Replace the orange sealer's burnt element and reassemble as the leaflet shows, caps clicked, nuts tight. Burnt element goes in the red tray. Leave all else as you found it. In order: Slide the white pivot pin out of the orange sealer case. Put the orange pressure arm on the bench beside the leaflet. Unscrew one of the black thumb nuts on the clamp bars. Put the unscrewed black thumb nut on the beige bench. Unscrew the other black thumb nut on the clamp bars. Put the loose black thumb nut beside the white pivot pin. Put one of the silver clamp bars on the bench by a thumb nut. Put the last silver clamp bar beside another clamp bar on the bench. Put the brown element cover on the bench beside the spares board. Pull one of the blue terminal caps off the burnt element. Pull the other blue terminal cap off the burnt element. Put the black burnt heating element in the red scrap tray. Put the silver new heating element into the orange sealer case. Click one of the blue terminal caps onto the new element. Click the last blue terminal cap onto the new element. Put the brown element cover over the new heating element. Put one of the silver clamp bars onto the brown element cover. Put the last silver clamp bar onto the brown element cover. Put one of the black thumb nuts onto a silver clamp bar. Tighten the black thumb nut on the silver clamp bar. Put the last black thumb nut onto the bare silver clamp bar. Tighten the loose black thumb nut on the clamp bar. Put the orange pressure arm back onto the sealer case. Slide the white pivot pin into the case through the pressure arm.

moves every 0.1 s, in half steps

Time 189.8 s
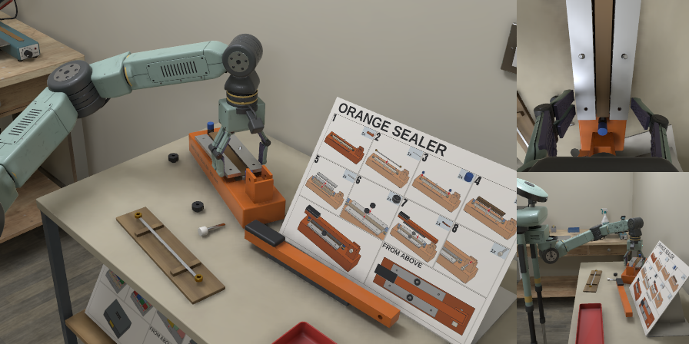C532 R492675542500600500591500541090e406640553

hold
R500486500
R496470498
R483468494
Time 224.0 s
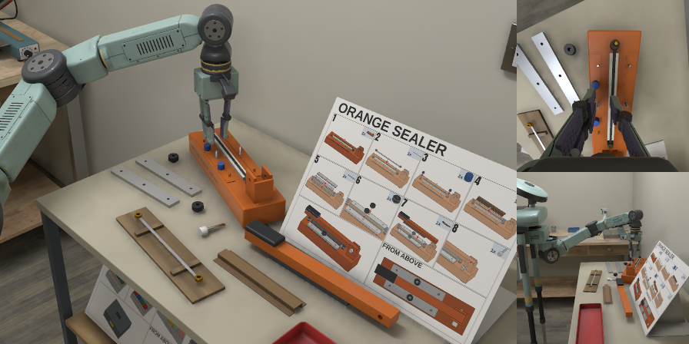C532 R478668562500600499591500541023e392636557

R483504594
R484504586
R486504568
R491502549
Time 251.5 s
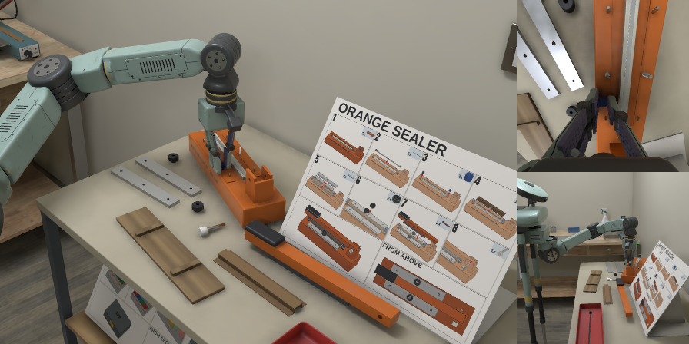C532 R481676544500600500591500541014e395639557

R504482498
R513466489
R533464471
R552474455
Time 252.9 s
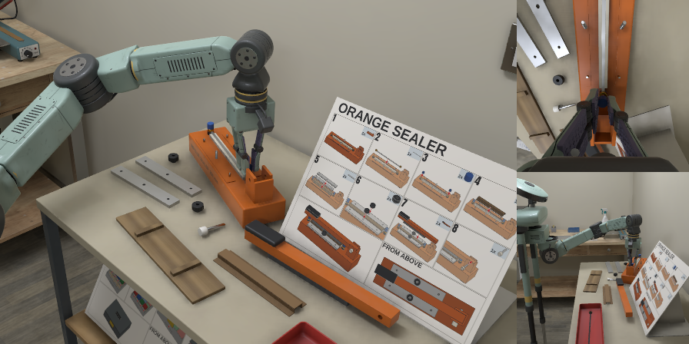C532 R496670532500600500591500541014e411635548

R500510500
R500514502
R500514502
R500514500
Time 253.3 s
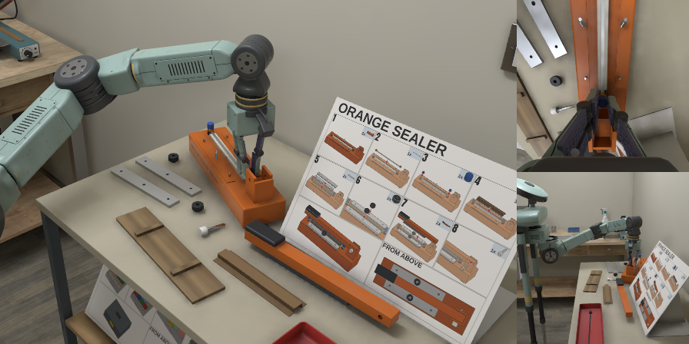C532 R496672532500600500591500541014e411636549

R500514500
R500516500
hold
hold
R500508500
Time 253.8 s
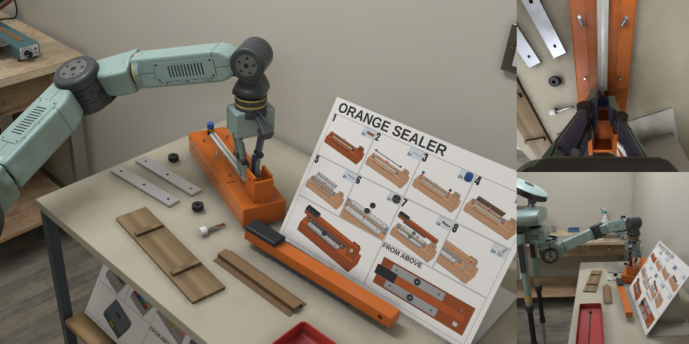C532 R496673532501600500591499540014e411636549

R500502500
R500498500
R500494500
hold
hold
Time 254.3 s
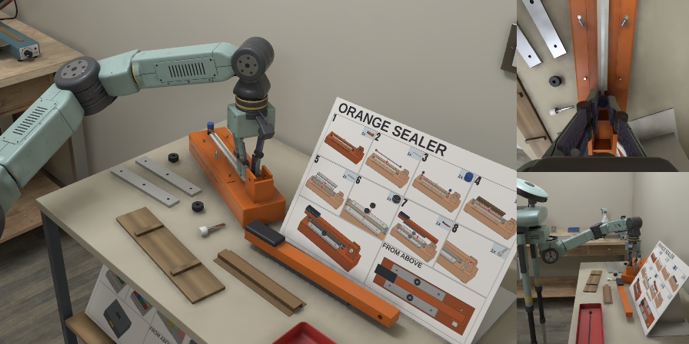C532 R496673532500600500591500541014e411636549

R500500500
hold
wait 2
R500500500500500500510
hold
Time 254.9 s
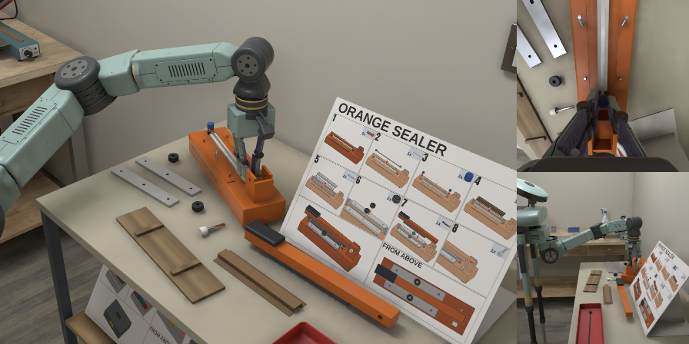C532 R496673532500600500591500541015e411636549

hold
hold
hold
hold
R500474498
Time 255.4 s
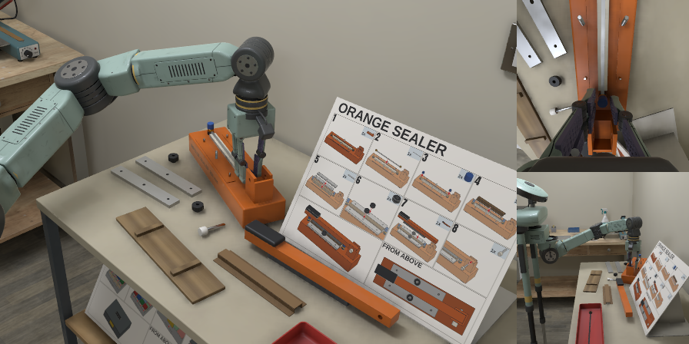C532 R496673532500600500591500541024e411636549

R499448494
R504436476500498500500
R508438455500494500507
R513458424500488500500
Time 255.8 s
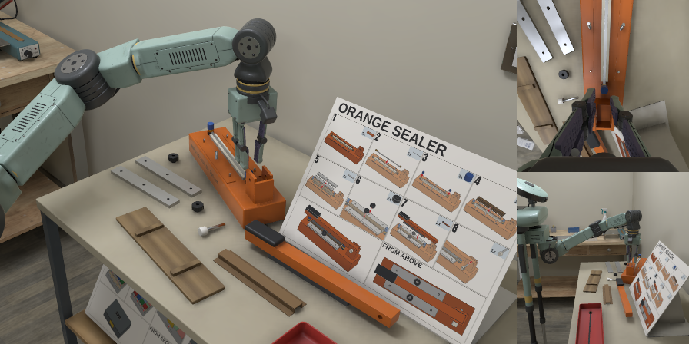C532 R497662529499600501590500543025e413630545

R517470388498486498500
R516506394500484500500
R517528400498484500500
R515534402498484500500
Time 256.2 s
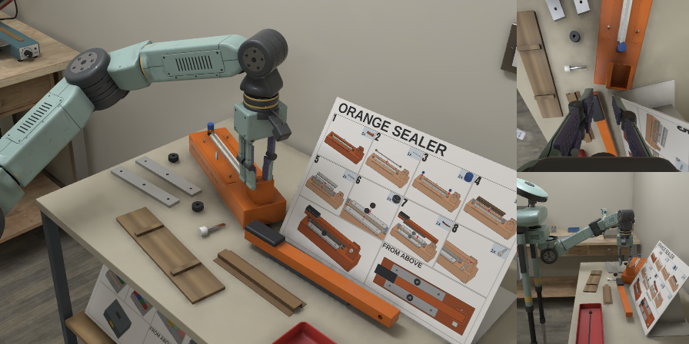C532 R501661505500600501585500553031e421627537

R515538400498486500500
R515540404498486500500
R515542402500484500500
R515542404500486498500
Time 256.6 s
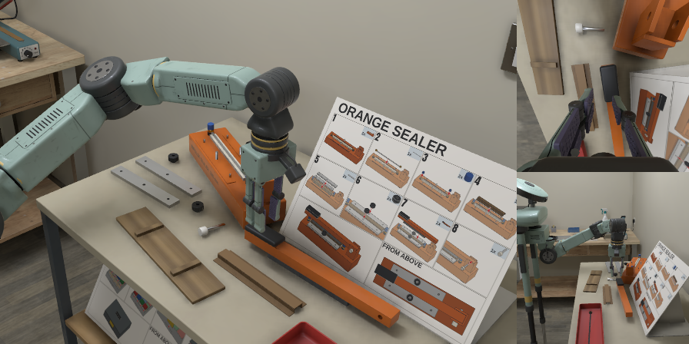C532 R504670484499600501578500562031e430629530

R515542406498486498500
R513542422498488500500
R510542439500490500500
R507536463
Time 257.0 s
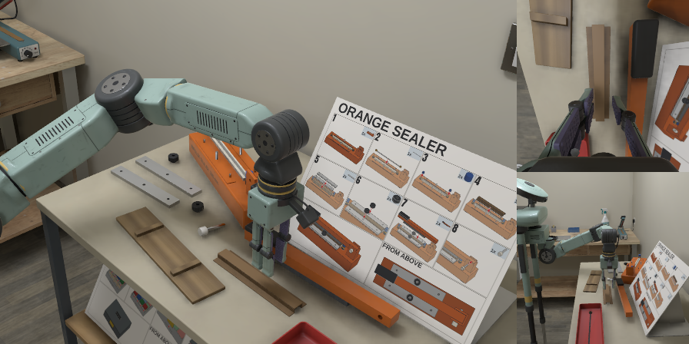C532 R507679466500600501572500569031e438631522

R502528484
R499516494
R500504500
R500500502
